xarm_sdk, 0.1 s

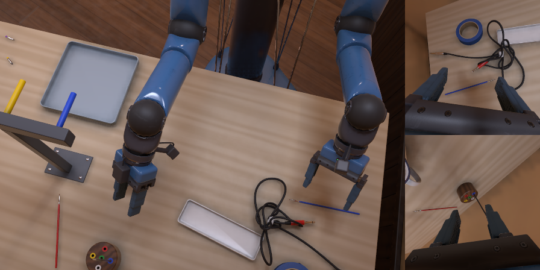R 621 -386 175, 63 -28 -72, 67 67 33, 50. L 599 89 154, 59 -16 -79, -59 -76 -28, 94. Base. Camera 765 -217 1004, -35 1 -94, 1 100 0
right.set_servo_cartesian([620.5, -385.8, 174.7, 155.6, 37.7, 119.6])
right.set_gripper_position(452)
left.set_servo_cartesian([599.2, 89.2, 154.1, -160.5, -32.7, -48.7])
left.set_gripper_position(850)
base.move(0.0, 0.0, 0.0)

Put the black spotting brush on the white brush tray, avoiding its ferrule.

right.set_servo_cartesian([643.8, -392.3, 175.2, 169.2, 44.3, 135.6])
left.set_servo_cartesian([599.3, 89.3, 154.3, -160.5, -32.7, -48.7])
base.move(0.1, -0.2, 0.0)
